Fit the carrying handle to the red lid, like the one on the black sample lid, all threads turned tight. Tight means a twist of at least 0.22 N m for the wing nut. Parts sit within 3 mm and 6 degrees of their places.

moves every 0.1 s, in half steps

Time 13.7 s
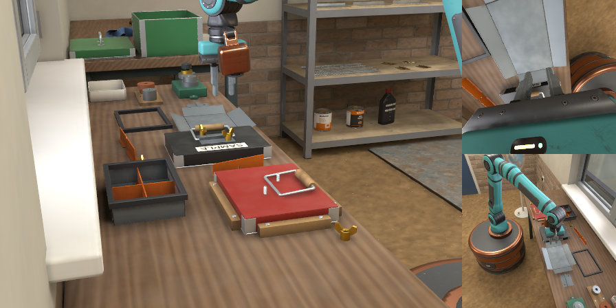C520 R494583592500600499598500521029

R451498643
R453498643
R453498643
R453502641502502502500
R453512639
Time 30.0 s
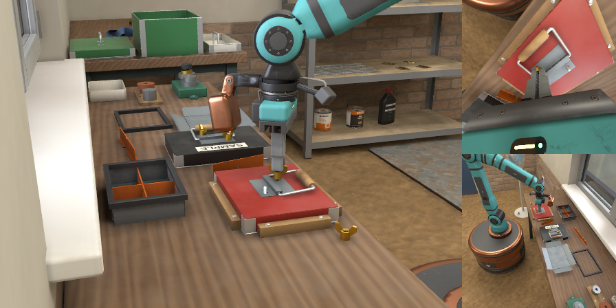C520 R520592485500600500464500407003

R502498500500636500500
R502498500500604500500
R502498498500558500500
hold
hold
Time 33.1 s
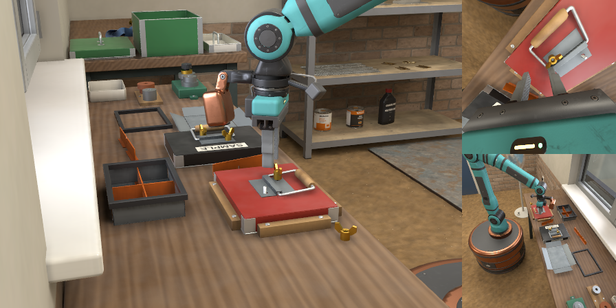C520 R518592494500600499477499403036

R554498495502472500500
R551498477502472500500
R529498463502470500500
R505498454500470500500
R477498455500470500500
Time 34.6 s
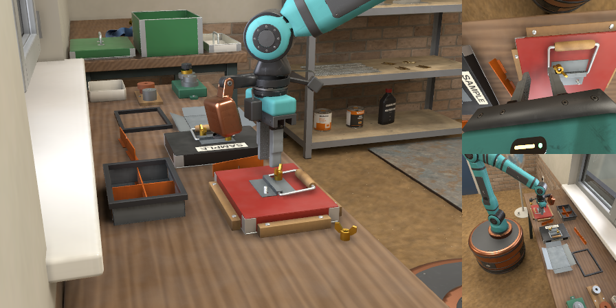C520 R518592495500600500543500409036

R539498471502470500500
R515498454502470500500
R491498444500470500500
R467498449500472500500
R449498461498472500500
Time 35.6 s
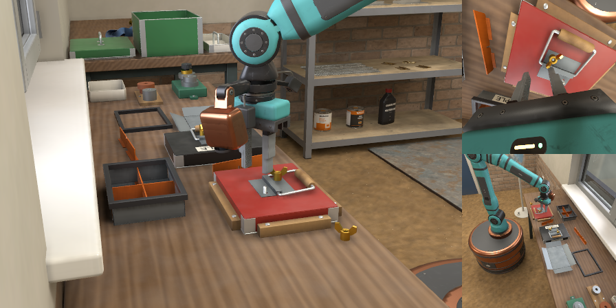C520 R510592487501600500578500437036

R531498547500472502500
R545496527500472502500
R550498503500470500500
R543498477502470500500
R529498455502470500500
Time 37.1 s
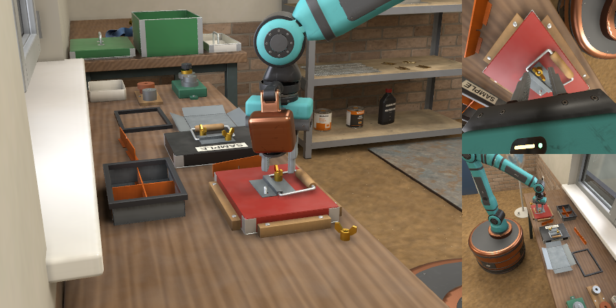C520 R520592485500600500597500474036

hold
hold
hold
hold
hold
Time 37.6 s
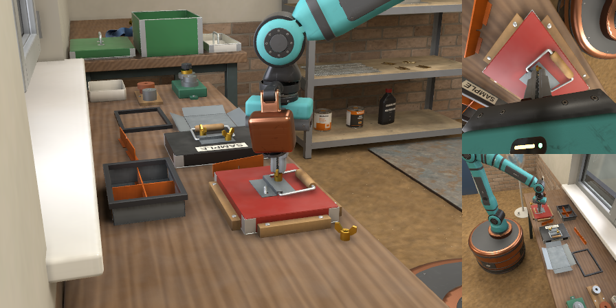C520 R520592485500600500597500474003

R502498502500542500500
R502498502500582500500
R502498500500616500500
R502498500500620500500
R502498500500622500500
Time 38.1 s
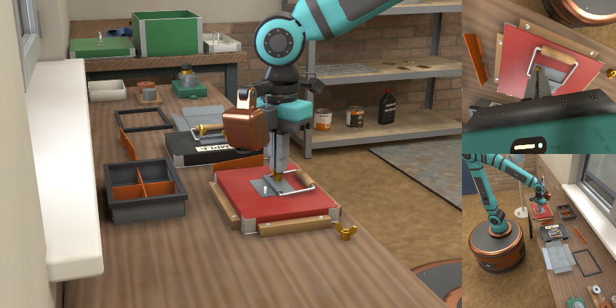C520 R520592485500600500567500426003

R502498500500622500500
R502498500502618500500
R502498500502612500500
R502498500502598500500
R502498500500584500500
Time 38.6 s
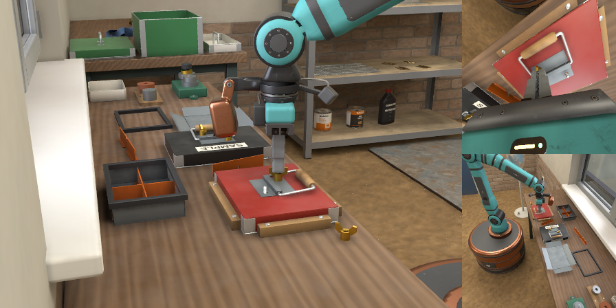C520 R520592485500600500488500401003

R502498500500556500500
hold
hold
hold
R502498500500504500518
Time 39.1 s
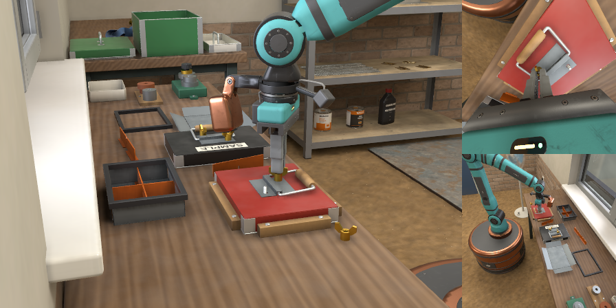C520 R520592485500600500465500406006

hold
hold
hold
hold
hold
R502482500
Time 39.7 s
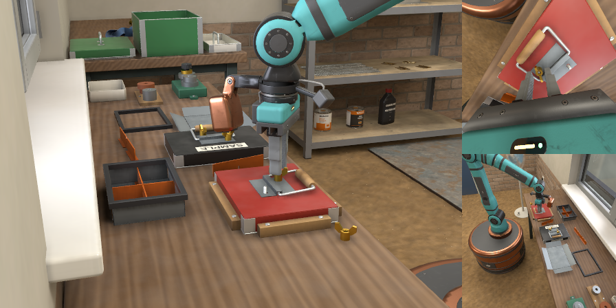C520 R520592485500600500464500407024

R504466494
R517450472500502500500
R533448445500508500500
R550458413500516500500
R561472395500522500500
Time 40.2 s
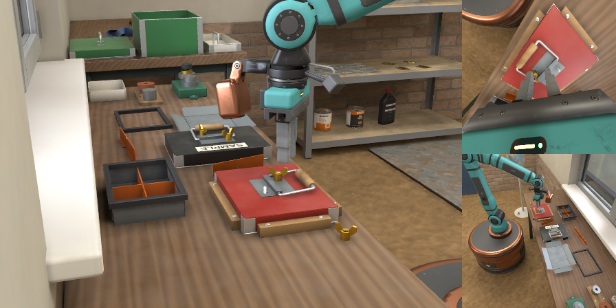C520 R524584477500600500460500408024

R567488384500528500500
R567498382498530500500
R567510386498530500500
R563522393498530500500
R550536413498530500500
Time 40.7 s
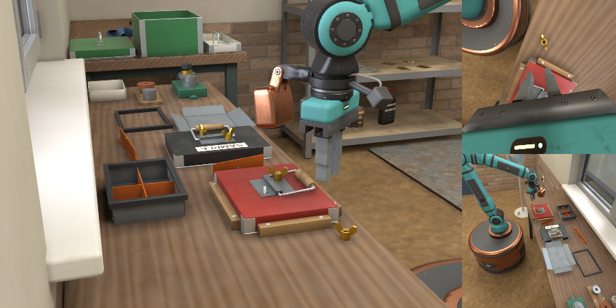C520 R538584452500600501441501419024

R536546437498528500500
R519546466498522500500
R510536486498516500500
R504520496
hold
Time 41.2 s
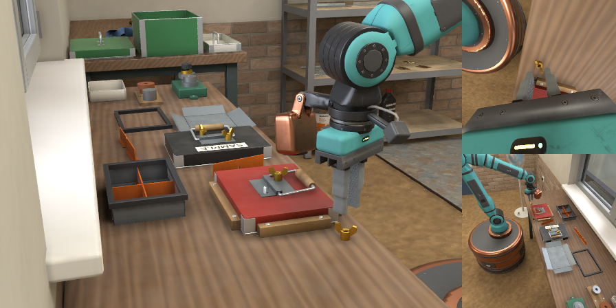C520 R543593444500600500429500429024

hold
hold
R500500500500486500500
R500504500500470500500
R502512500500458500500
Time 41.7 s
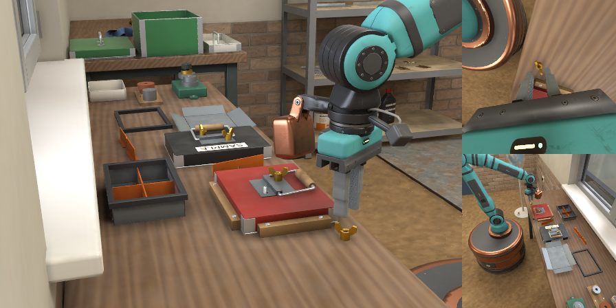C520 R543594443500600500437500422024

R502518500500458500500
R502524500500472500500
R502526500500486500500
R502526500
R502520500
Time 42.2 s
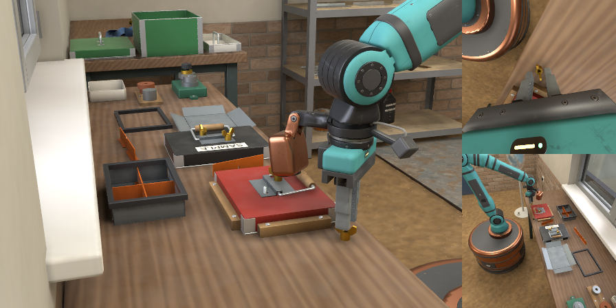C520 R543599443500600500450500413024

hold
hold
hold
R500498500500500500476
hold
hold
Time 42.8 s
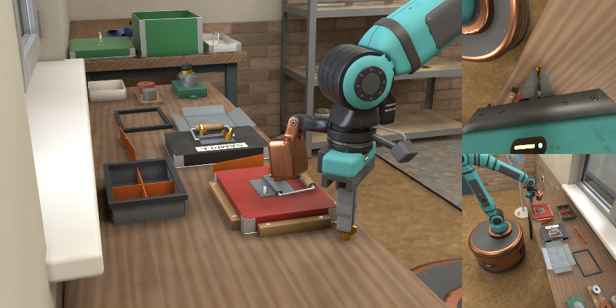C520 R543600443500600500450500413003

hold
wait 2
R502482502
R502464502
R498432506500502500500
R488412514500506500500
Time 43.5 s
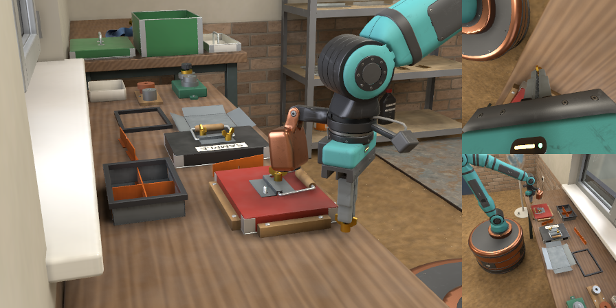C520 R543595443500600500450500413003

R463410535500512500500
R439424559500518500500
R418452578500522500500
R408476588502524500500
R406496590502526500500
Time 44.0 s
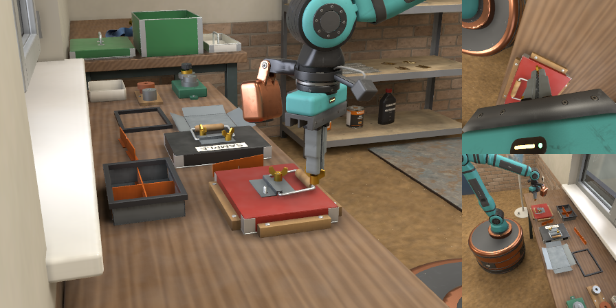C520 R530581455500600499439500421003

R408508586502526500500
R424520574502526500500
R443530557502524502500
R467532533502518502500
R486530516500512502500
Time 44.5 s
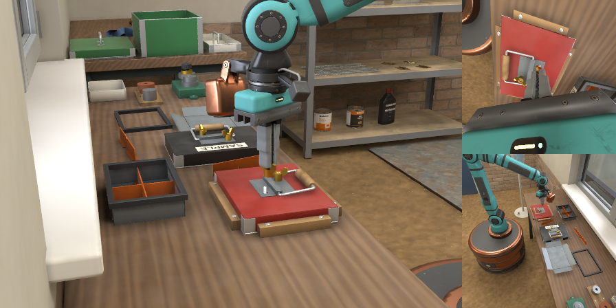C520 R514585470500600500426500433003

R498518504500506500500
hold
hold
hold
R502500500
R502502500
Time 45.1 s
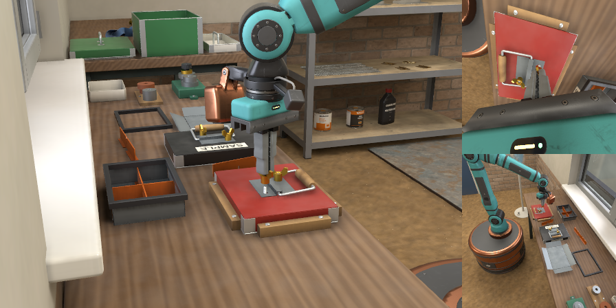C520 R513588471500600500424500435003

R502508500
R502510498
R502514498
R502512500
R502512500
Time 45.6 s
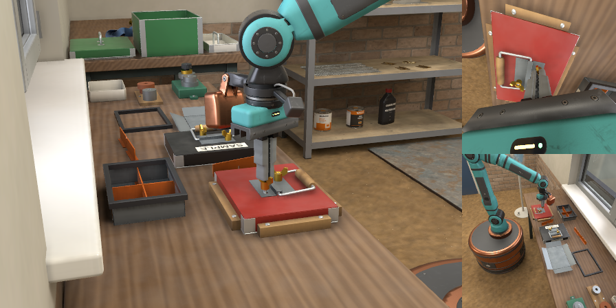C520 R513590471500600500424500435003

R502508500500508500500
R502504500500546500500
R502500500500590500500
R502498500500624500500
R502498500500636500500
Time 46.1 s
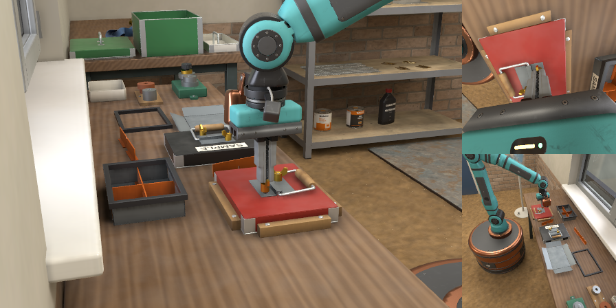C520 R513591471500600500402500483003

R502498500500638500500
R502498500500636500500
R502498500500604500500
R502498500500558500500
hold
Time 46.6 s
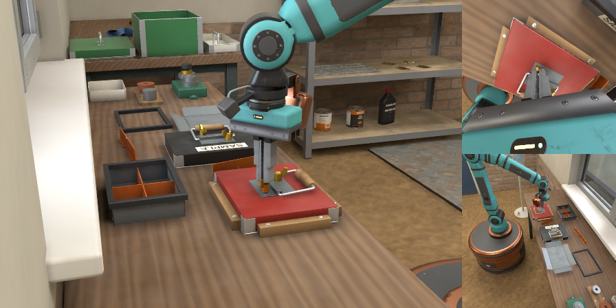C520 R513591471500600500418500557003

hold
hold
R502498500500500500533
hold
hold
hold
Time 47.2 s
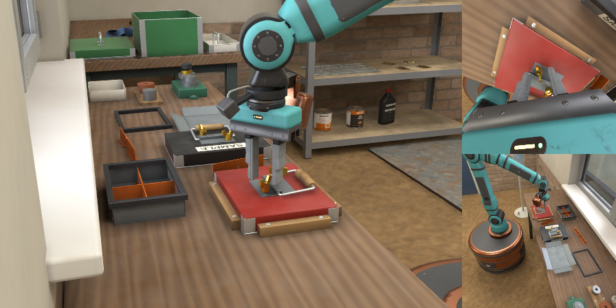C520 R513591471500600500418500557036

R498498498500498500500
R488498490500488500500
R474500481500478500500
R458500479500472500500
R452500489500470500500
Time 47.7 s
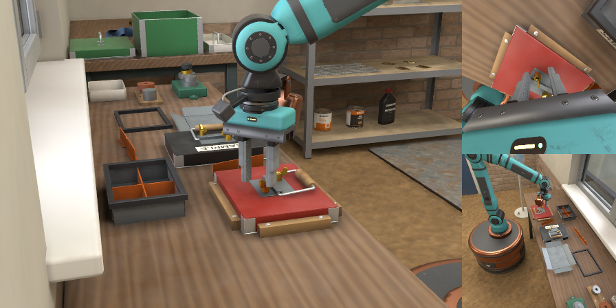C520 R510592468500600500412500548036

R456498511500470500500
R469498531500470500500
R489496548500472502500
R509498550500472502500
R529498543500470502500
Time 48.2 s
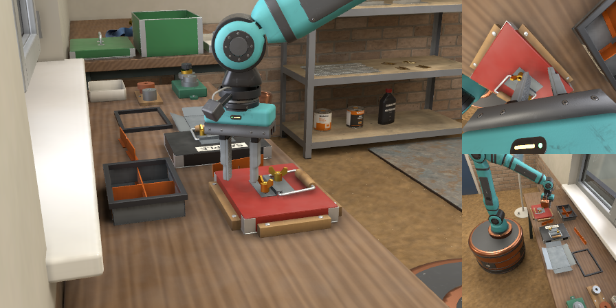C520 R503592474500600499404500527036

R541498525502470500500
R548498497502470500500
R545498473502470500500
R533498451500470500500
R513498438500470500500
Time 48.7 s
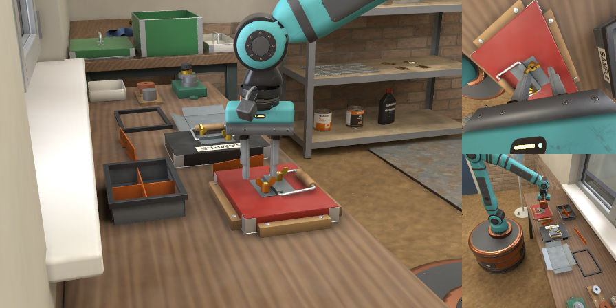C520 R512592474500600500400500505036

R492498436500472500500
R475498447500472500500
R461498471500470500500
R456498497498470500500
R459498523498470500500
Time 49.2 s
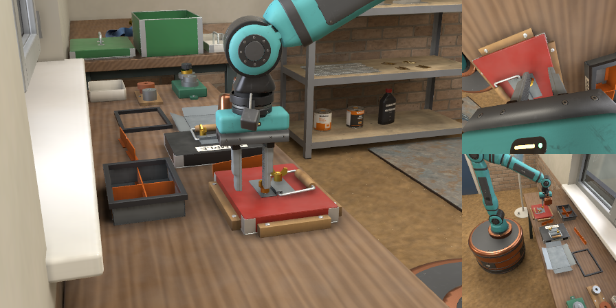C520 R506592464500600501402500482037

R473498543498472500500
R493496552500472502500
R513496548500470502500
R535496531500470502500
R550498509500470500500
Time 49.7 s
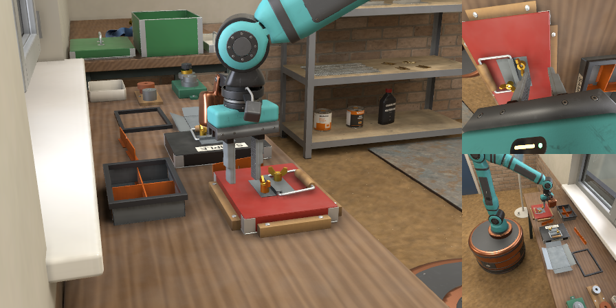C520 R505592473500600499408500461036

R554498483502470500500
R551498461502470500500
R535498445502470500500
R517498440500472500500
R491498448500472500500
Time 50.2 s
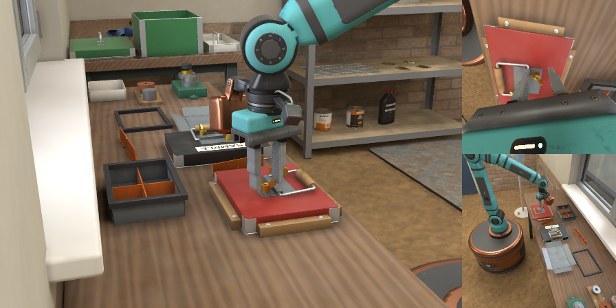C520 R514592466500600501419500441036

R471498463498470500500
R456498487498470500500
R454498509498470500500
R461498533500472500500
R477498545500470500500
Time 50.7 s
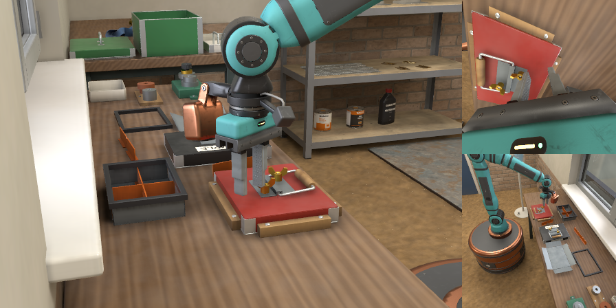C520 R506592463500600500435500424036

R501498548500470500500
R525498539500470502500
R550498521500472502500
R562498501500472502500
R563498479500470500500
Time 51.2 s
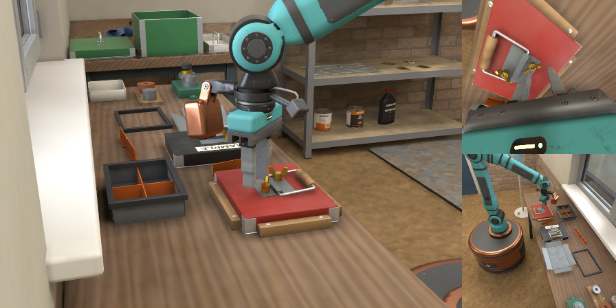C520 R511592470500600500453500412036

R553498463500470500500
R531498451500470500500
R507498450500472500500
R481498460500470498500
R463498475500470498500
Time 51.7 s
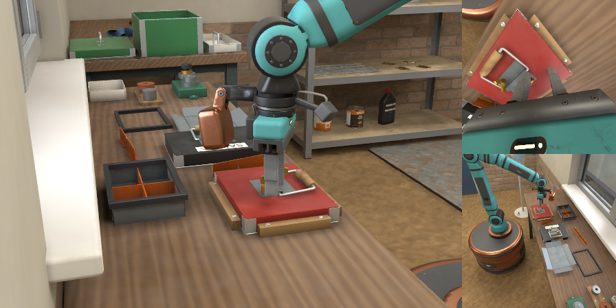C520 R516592462500600500474500403037

R450498497500470500500
R452498517498472502500
R467498535498472502500
R491498544500470500500
R519498544500470500500
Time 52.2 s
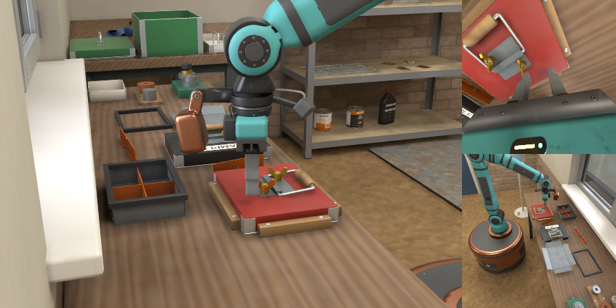C520 R508592465500600500496500400036

R541498539500470500500
R559498523500470502500
R558498511502474502500
R524498505502482500500
R488498508
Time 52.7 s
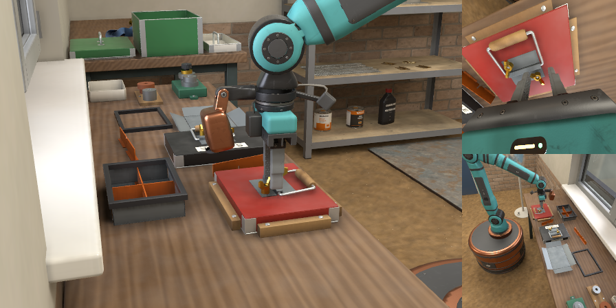C520 R517592470499600500517500401036

R474500507
hold
hold
R502496500500502500464
hold
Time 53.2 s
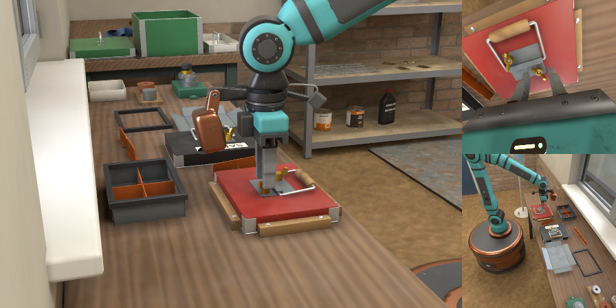C520 R514592471500600500518500402031

hold
hold
R502498500
hold
hold
